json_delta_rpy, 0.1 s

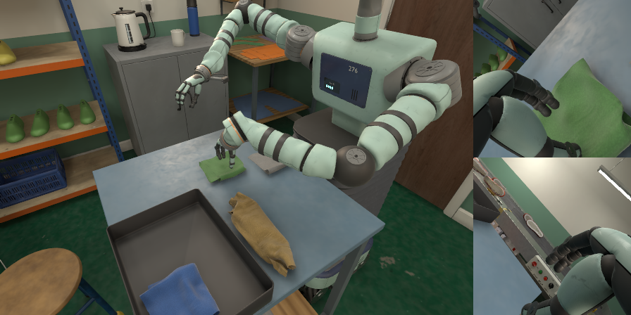R 516 -323 163, 49 21 -85, 77 34 53, 50, tips 13 8 105, 18 70 105, 4 71 105. L 489 -94 45, 0 -1 -100, 0 100 -1, 44, tips 13 -11 105, 18 -67 105, 3 -68 105. Base. Camera 818 510 576, -41 -68 -60, -85 53 -1

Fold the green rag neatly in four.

{"right": {"grip": 0.61}, "left": {"position": {"x": -1.0, "y": -0.5, "z": -5.2}}}
